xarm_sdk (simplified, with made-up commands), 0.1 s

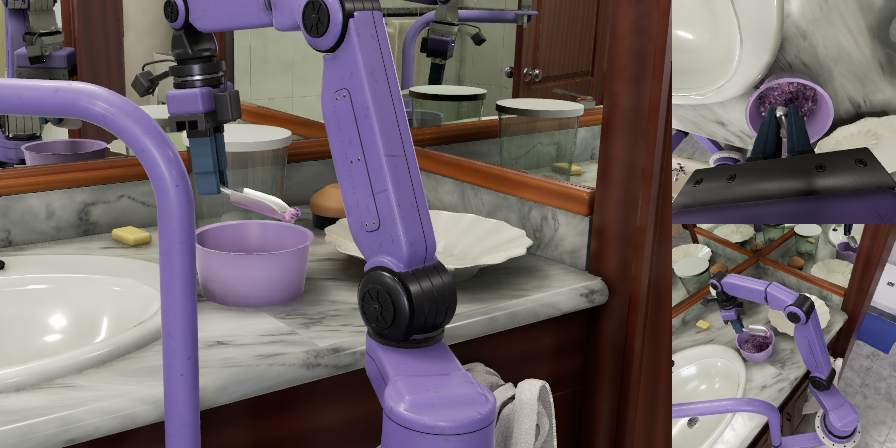R 342 322 1176, -2 -12 -99, 99 -12 -1, 13. Camera -767 -50 1437, 95 18 -26, 19 -98 2
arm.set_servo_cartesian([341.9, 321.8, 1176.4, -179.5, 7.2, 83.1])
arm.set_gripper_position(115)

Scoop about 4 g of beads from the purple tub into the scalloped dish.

arm.set_servo_cartesian([379.9, 290.7, 1179.5, -179.5, 5.2, 81.1])
arm.set_gripper_position(0)
